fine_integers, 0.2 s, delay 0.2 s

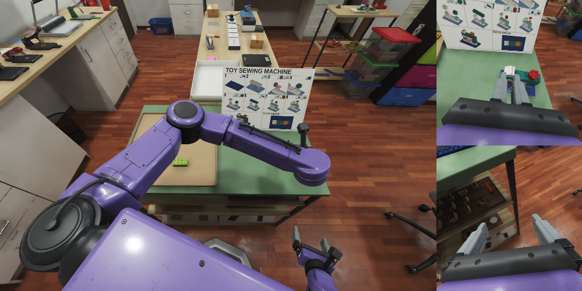R 336 -260 719, 82 0 -57, 0 -100 0, 94. L 551 -75 946, 77 15 -61, 19 -98 -1, 15. Base. Head 23 54. Camera 118 28 1435, 54 23 -81, 39 -92 0
33565,-26007,71895,27854,-14,14498,9400,55103,-7529,94596,-27333,-2530,-13346,1475,0,0,0,4012,9377

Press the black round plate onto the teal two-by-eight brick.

33565,-25978,71912,27856,-2,14505,9400,55120,-11843,92862,-27382,-2521,-13415,48,0,4,3,4009,9375
